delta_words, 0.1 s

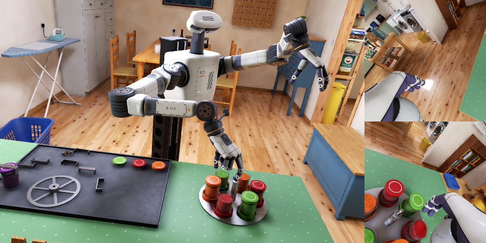R 202 534 789, 0 100 -1, 76 0 -65, 68, tips 15 5 125, 24 88 125, 6 88 125, -10 40 66, -21 39 60. L 522 269 1040, 0 100 0, -75 0 66, 96, tips 15 12 123, 21 -106 124, 4 -106 125, -13 -107 122, -28 -104 102. Base. Camera 684, 4 42 91, 100 -9 0

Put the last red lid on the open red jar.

R left 50 down 12 away 31 tipaway 1 ccw 6 open 1t500501500i500500500m500500500r500500500l500501499 L right 0 B500500500
